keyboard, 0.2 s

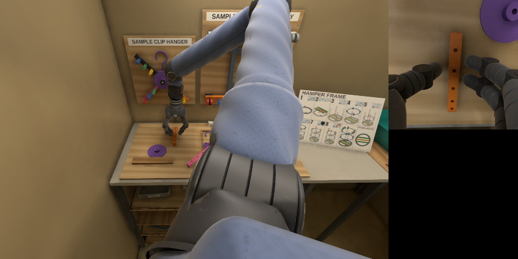R -105 651 804, -6 100 -7, -100 -6 -1, 31, tips 0 -28 177, 15 26 178, -15 26 178. Base. Head -70 37. Camera 1550, 0 62 78, 100 0 0

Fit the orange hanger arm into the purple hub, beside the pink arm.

> a2 f10 w3 x1
